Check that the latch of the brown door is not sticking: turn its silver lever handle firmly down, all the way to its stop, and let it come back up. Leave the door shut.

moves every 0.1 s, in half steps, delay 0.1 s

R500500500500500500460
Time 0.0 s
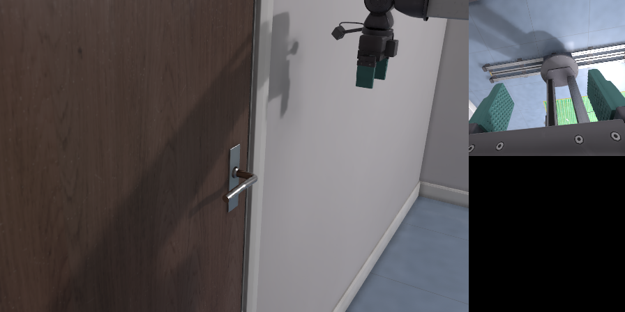C522 R583576560500600500550500587094e605527548

R489500491501500503460
R473500476501500506460
R449500453504500509500
R428498435505500515460
R414498423505498518460
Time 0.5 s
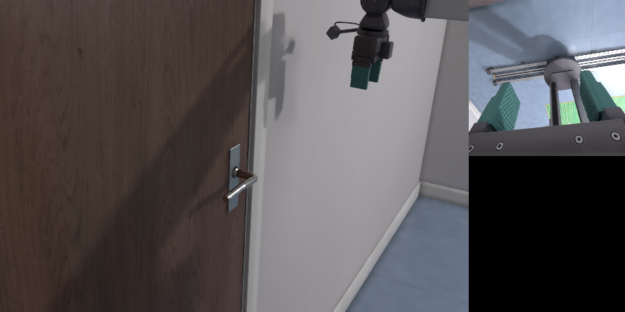C522 R576576554495600501550501587073e602527544

R409496420507498519460
R409496420507498519460
R410494421506500520460
R410492421506500520460
R410492421506498520500
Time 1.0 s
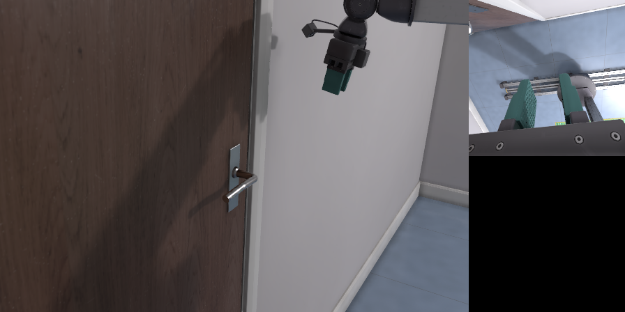C522 R554575534480598507549504587028e589527527

R409492420505498518500
R410490419505498518500
R410488419506500520500
R411486420506500520500
R413486421506500520500
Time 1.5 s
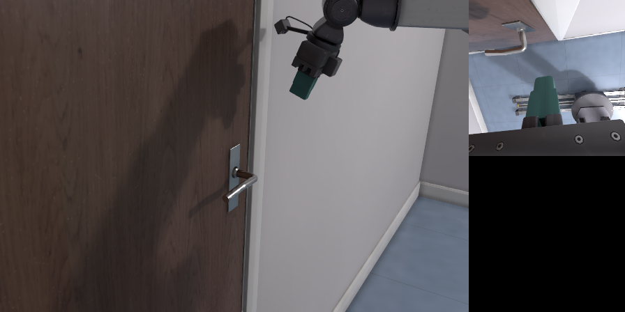C522 R532573515465593512548507588000e575527508

R413486421507498519500
R411484420507498519500
R411484420507498519500
R423484427505500518500
R441488443503500514500
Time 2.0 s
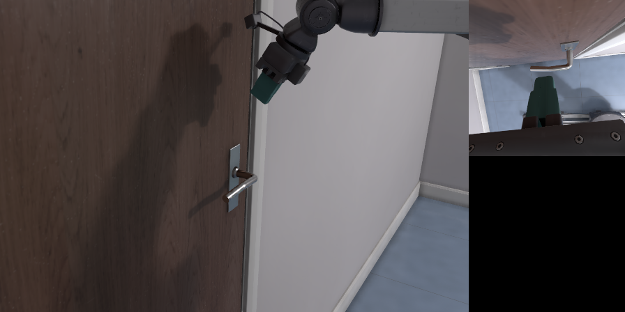C522 R511569495452586517546509588000e561527490

R465492466502500508500
R484496485
R495498497501498503500
hold
hold
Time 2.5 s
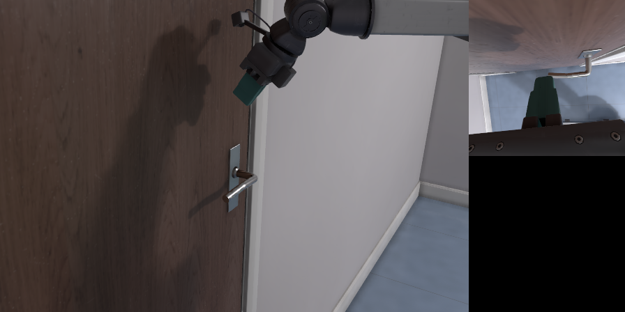C522 R505568488447583518545510589000e555527482

hold
R500506500
R500516500e500516500
R500528500e500528500
R500538500e500538500
R499548502e497544501
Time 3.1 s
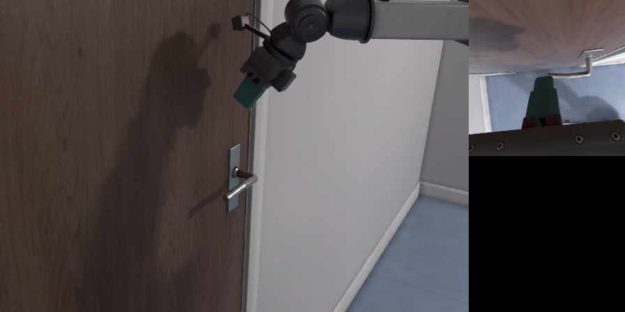C522 R505571489447583517545510589000e555530482

R500558500e494548501
R500564500e493550503
R500562500e494548501
R500558500e497548501
R500560500e498548499
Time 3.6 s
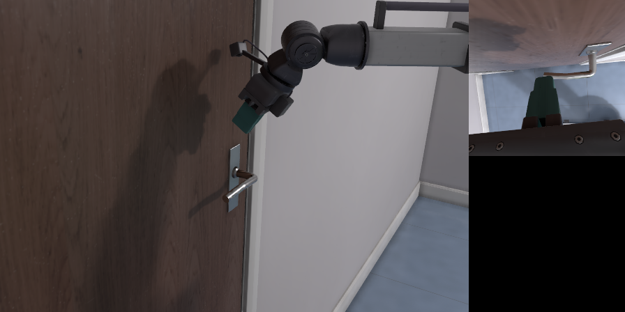C522 R505583489448584517545510589000e555542482

R500560500e498548499
R500558500e498548499
R500558500e500548500
R500558500e500550500
R500560500e497548501
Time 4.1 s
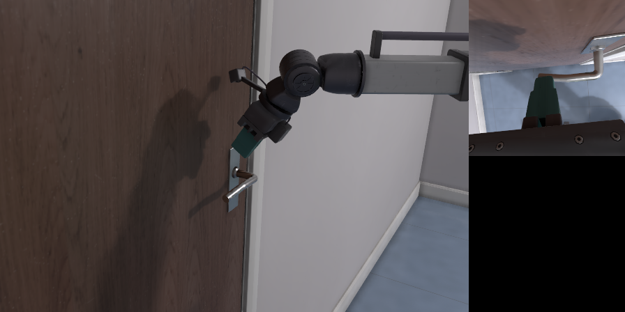C522 R505596489448584517545510589000e555555482

R500558500e500548500
R500558500e498548499
R500558500e498548499
R500558500e498548499
R500558500e500548500
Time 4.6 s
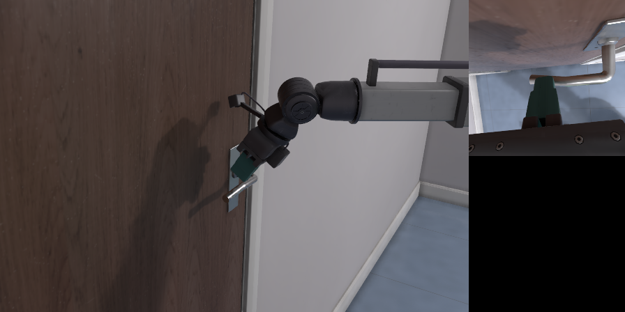C522 R505608489448584517545510589000e555567482

R500558500e500548500
R500556500e500548500
R500554500e503548499
R499546502e503546499
R497534501e500532500
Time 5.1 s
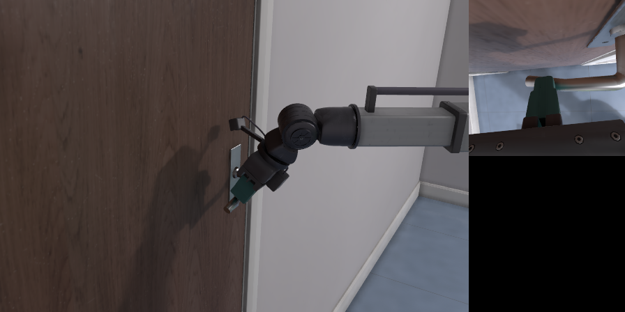C522 R505620489447583518545510589000e555579482

hold
hold
hold
hold
hold
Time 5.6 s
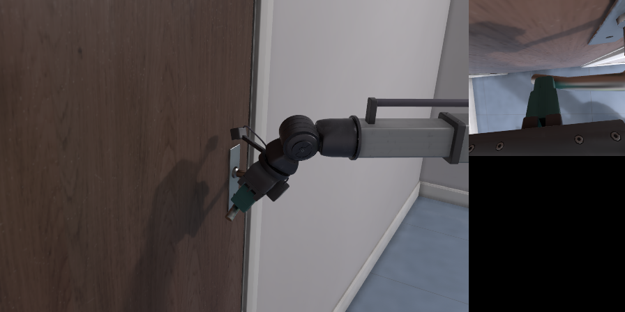C522 R505623489446582518545510589000e556584482

R496510502495502492500
R498516503494502487500
R500522504493502481500
R498522506491502477500
R497522508491502477500
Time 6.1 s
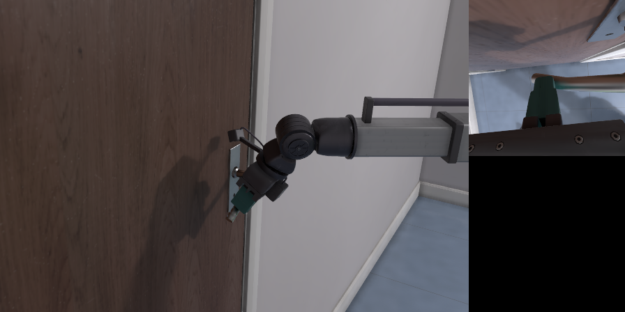C522 R505625489451586517546509588000e554583483

R497520508490502479500
R498518506492500483500
R497516505494500484500
R497512505494500487500
R497510505495502490500
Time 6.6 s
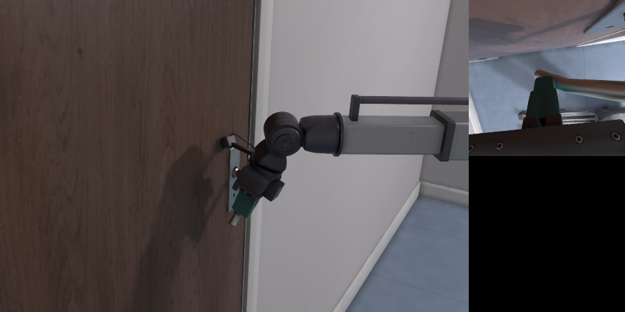C522 R506628490464592512548507587000e548583485

R495508504
hold
R495506504498500496500
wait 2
R495508504497500493500
hold
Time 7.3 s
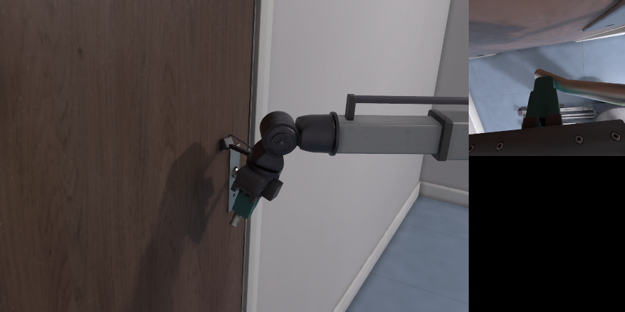C522 R506629490467594511549507587000e547583486

R496508507497500493500
hold
R496506507
hold
hold
R494500506501500506500
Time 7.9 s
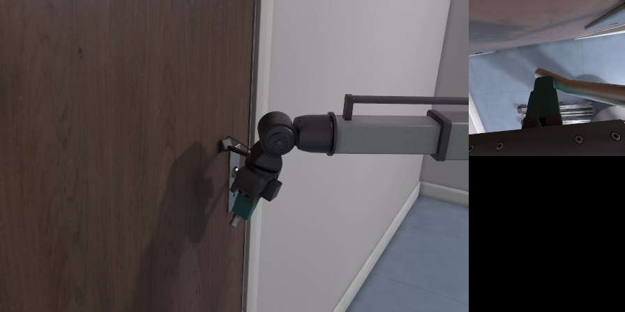C522 R506629490469595510548506587000e546584486

R493494503505500515500
R491484499510500525500
R489478498513498532500
R491470499513498535500
R493466500513498535500
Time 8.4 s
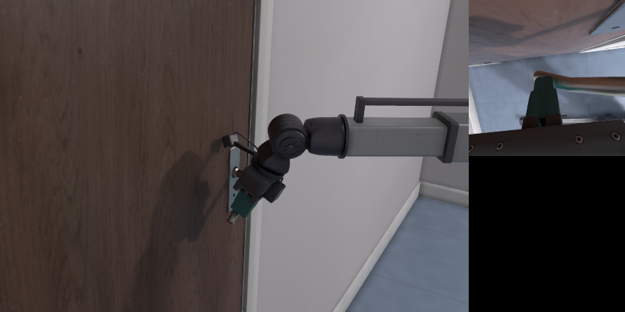C522 R505626488455588515546509588000e552584483

R495462504516498534500
R496460507516498534500
R498462511514498530500
R499466513513498525540
R502476511510498518540
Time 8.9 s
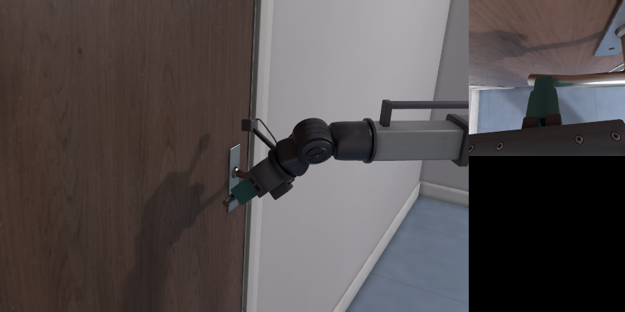C522 R504617486431568522540511591000e563583479

R510484506504498512540
R530496491498498503540
R552508478493498496540
R573524471489498484540
R587536468485498476540
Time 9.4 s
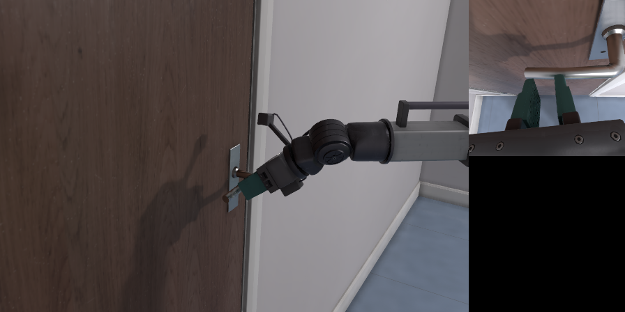C522 R510614486425563522538513592026e571583478

R596540464483500470540
R601540465483502468540
R590536470486502470540
R569528478487500475500
R539516487493500486500
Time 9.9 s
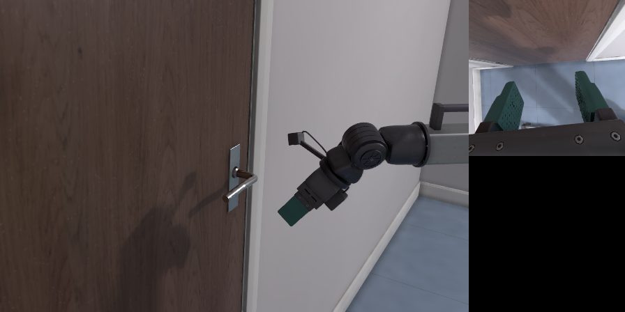C522 R532622478441580513541515590071e585583475

hold
hold
hold
hold
hold
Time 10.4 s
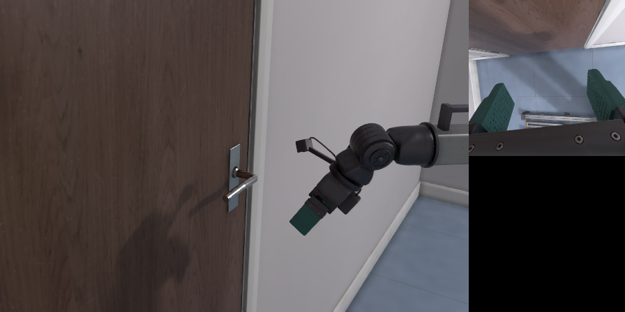C522 R537624476447584510542516589093e588583475

hold
hold
hold
hold
hold
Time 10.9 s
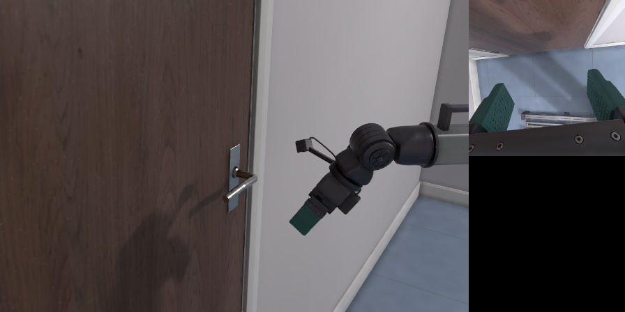C522 R537624476447584510542516589093e588583475

done
